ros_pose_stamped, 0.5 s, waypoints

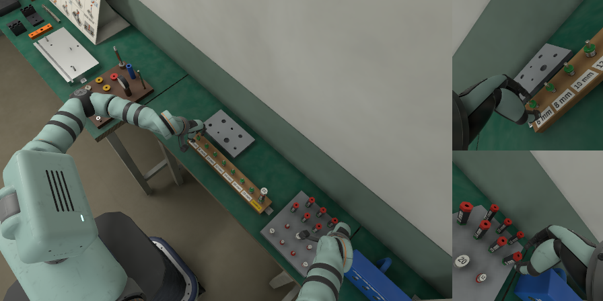R 600 -403 902, 0 0 -100, 100 0 0, 19, tips 13 17 104, 13 61 105, 5 37 63. L 554 154 846, 0 0 -100, -100 1 0, 17, tips 13 -19 104, 13 -60 106, 5 -37 61. Base. Camera 245 -326 1836, 31 33 -89, 72 -69 0
right_pose: {position: {x: 0.6004, y: -0.4031, z: 0.9024}, orientation: {x: -0.707, y: -0.707, z: 0.000, w: 0.001}}
right_gripper: {position: 0.0191}
right_thumb: {thumb_x: 0.0128, thumb_y: 0.0172, thumb_z: 0.1041}
right_index: {index_x: 0.0130, index_y: 0.0612, index_z: 0.1049}
right_middle: {middle_x: 0.0053, middle_y: 0.0365, middle_z: 0.0629}
left_pose: {position: {x: 0.5535, y: 0.1539, z: 0.8461}, orientation: {x: 0.704, y: -0.710, z: -0.001, w: 0.001}}
left_gripper: {position: 0.0167}
left_thumb: {thumb_x: 0.0129, thumb_y: -0.0192, thumb_z: 0.1044}
left_index: {index_x: 0.0133, index_y: -0.0602, index_z: 0.1056}
left_middle: {middle_x: 0.0053, middle_y: -0.0367, middle_z: 0.0613}
base: {forward: 0.0000, left: 0.0000, turn_left: 0.000}

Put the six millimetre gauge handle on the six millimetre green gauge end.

right_pose: {position: {x: 0.6003, y: -0.4033, z: 0.9025}, orientation: {x: -0.707, y: -0.707, z: 0.000, w: 0.001}}
right_thumb: {thumb_x: 0.0130, thumb_y: 0.0170, thumb_z: 0.1041}
right_index: {index_x: 0.0129, index_y: 0.0616, index_z: 0.1050}
right_middle: {middle_x: 0.0049, middle_y: 0.0367, middle_z: 0.0622}
left_pose: {position: {x: 0.5522, y: 0.1593, z: 0.8829}, orientation: {x: 0.707, y: -0.707, z: -0.001, w: 0.000}}
left_thumb: {thumb_x: 0.0129, thumb_y: -0.0186, thumb_z: 0.1044}
left_index: {index_x: 0.0132, index_y: -0.0597, index_z: 0.1056}
left_middle: {middle_x: 0.0053, middle_y: -0.0368, middle_z: 0.0623}
base: {forward: -0.0001, left: 0.0004, turn_left: -0.001}
